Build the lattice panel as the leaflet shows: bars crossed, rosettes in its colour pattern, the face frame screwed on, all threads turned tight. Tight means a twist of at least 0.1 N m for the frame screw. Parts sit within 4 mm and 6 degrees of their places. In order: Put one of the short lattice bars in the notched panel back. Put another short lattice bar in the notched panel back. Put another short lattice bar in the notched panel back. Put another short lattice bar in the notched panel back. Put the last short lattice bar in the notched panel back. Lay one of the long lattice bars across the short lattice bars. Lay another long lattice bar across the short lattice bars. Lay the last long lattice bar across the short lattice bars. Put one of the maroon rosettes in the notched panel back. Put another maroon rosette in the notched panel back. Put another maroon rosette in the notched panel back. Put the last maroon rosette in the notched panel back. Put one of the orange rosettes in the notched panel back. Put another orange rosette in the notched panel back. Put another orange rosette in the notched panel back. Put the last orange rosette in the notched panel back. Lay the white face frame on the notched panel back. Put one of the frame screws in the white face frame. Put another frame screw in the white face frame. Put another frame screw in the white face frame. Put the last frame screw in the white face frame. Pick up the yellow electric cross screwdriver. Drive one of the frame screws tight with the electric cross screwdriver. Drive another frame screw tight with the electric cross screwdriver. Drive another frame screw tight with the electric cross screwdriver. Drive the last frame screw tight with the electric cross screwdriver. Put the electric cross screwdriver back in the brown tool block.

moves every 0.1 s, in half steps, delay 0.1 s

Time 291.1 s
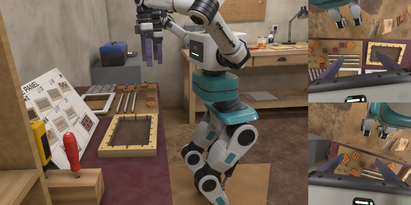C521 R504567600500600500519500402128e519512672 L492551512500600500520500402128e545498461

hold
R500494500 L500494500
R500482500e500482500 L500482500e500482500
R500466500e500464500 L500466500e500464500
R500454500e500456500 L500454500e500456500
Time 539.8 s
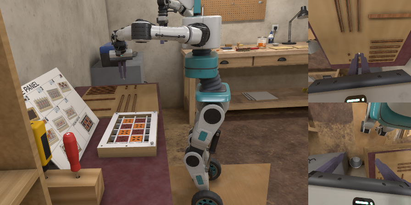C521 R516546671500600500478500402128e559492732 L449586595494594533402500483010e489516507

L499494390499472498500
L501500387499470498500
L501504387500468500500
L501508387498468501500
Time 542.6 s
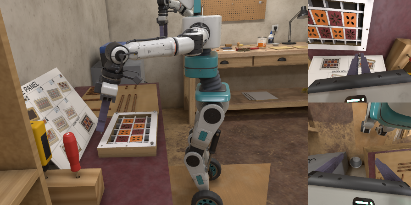C521 R516546672500600500478500402128e559492732 L452592427468595495519501402010e535527473

L499524490
L499508498
hold
hold
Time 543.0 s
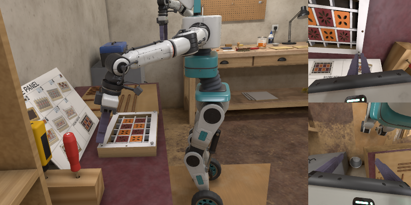C521 R516546672500600500478500402128e559492732 L452598423468595493521500402010e532527474

hold
L498504501
L499510503
L499510503
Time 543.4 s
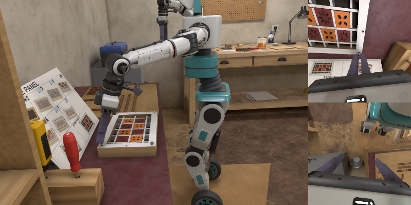C521 R516546672500600500478500402128e559492732 L452599423468595493521500402010e532527474

L498504501
L497500499
L499500498
hold
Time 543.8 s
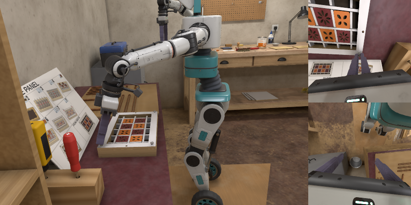C521 R516546672500600500478500402128e559492732 L452600423468595494521500402010e531527474

L503500501
L501500504
L499502504
L498502501
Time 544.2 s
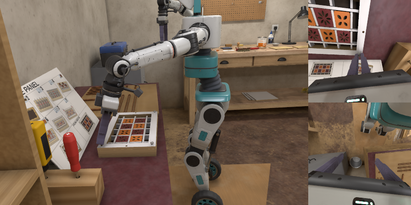C521 R516546672500600500478500402128e559492732 L452600423468595493521500402010e532527473

L499504498
L499506498
L499510498
L500508500
